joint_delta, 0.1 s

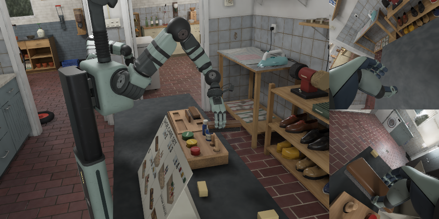R joints 146 24 0 115 63 -26 78, 353 -447 216, 0 0 -100, -52 -85 0, 37, tips 12 12 105, 18 61 105, 3 61 105, -10 61 102. L joints 148 66 33 136 65 23 -15, 423 321 203, 0 0 -100, -97 -26 0, 41, tips 13 -13 105, 17 -66 105, 3 -66 106, -10 -66 102. Torso joints 769. Base. Camera -365 -1191 728, 48 79 -39, 84 -54 -8

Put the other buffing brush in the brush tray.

R502471536532487525489485t499523495i500488497m500493499r500496499 L500501500500500500500501t500501500i500500500m500500500r500501500 B500500500
